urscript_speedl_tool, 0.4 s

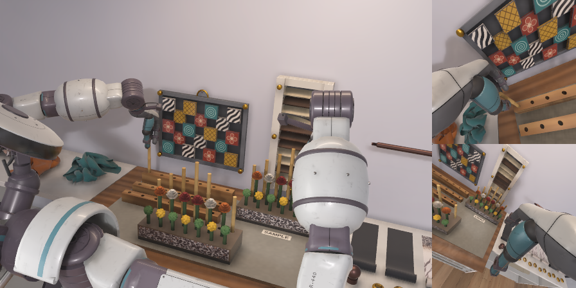R 274 490 995, 0 100 0, 36 0 93, 119, tips 21 -14 152, 30 130 154, 6 130 155. L -227 659 1616, 0 100 0, -20 0 -98, 26, tips 22 -35 153, 33 -81 154, 9 -81 155. Base. Camera 860, 2 38 93, 100 -5 0

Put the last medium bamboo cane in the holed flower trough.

speedl(in_tool([0.000, 0.000, 0.000, 0.00, 0.00, 0.00]), a=5) # right
rq_move(0) # right
set_thumb([0.000, 0.000, 0.000]) # right
set_index([0.000, 0.000, 0.000]) # right
set_middle([0.000, 0.000, 0.000]) # right
speedl(in_tool([0.000, 0.000, 0.000, 0.00, 0.00, 0.00]), a=5) # left
rq_move(228) # left
set_thumb([0.002, -0.021, -0.002]) # left
set_index([-0.005, 0.013, -0.003]) # left
set_middle([-0.004, 0.017, -0.009]) # left
set_base([0.000, 0.000, 0.000])
